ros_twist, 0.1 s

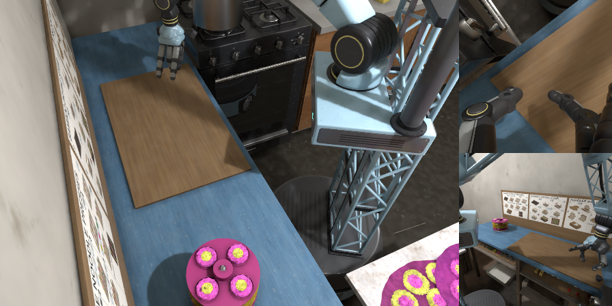R 718 -318 95, -2 1 -100, 10 99 1, 46, tips 0 -35 176, 30 125 157, 0 33 178, -30 125 157. Base. Camera 294 915 947, 11 -66 -75, -99 -15 -1

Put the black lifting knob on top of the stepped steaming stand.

twist: {linear: {x: 0.066, y: -0.171, z: -0.052}, angular: {x: 0.00, y: -0.06, z: 0.12}}
gripper: {position: 0.045}
thumb: {thumb_x: 0.000, thumb_y: 0.000, thumb_z: 0.000}
index: {index_x: 0.000, index_y: 0.000, index_z: 0.000}
middle: {middle_x: 0.000, middle_y: 0.000, middle_z: 0.000}
ring: {ring_x: 0.000, ring_y: 0.000, ring_z: 0.000}
cmd_vel: {linear: {x: 0.000, y: 0.000}, angular: {z: 0.00}}
